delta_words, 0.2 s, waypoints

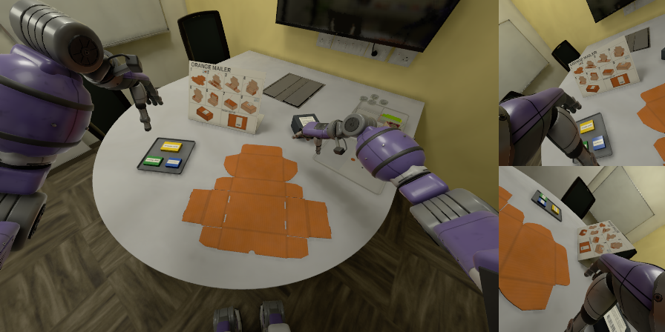R 234 487 496, 2 96 27, -78 -15 61, 71, tips 15 -12 123, 15 105 124, 6 43 75, -10 40 66. L -266 271 398, 0 100 0, 11 0 -99, 96, tips 15 12 123, 21 -106 124, 4 -106 125, -12 -107 122. Base. Head -6 52. Camera 1361, 0 79 62, 100 0 0

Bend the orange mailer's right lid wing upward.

R right 6 down 2 near 19 tipnear 6 ccw 1 tipleft 4 open 1t500500500i501500500m500500500r500500501 L right 0 B500500500 E500500
